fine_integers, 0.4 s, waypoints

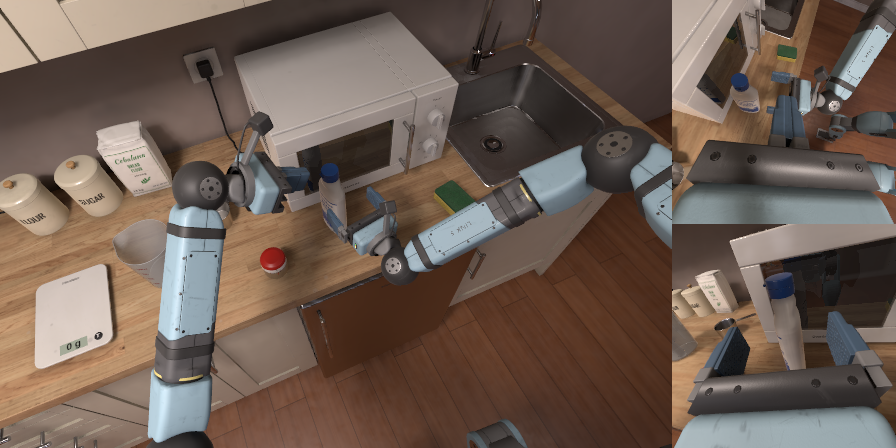R 708 18 172, 98 18 5, 18 -98 0, 94. L 677 127 355, 15 -85 -50, -98 -17 0, 0. Camera 239 210 874, 52 -17 -83, -39 -92 -6
70827,1817,17226,-20691,-1797,-21803,9400,67694,12747,35456,17401,-14612,10109,0

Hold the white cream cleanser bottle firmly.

73312,2320,14817,-21186,-1762,-21453,9400,67704,12765,35440,17402,-14611,10110,35
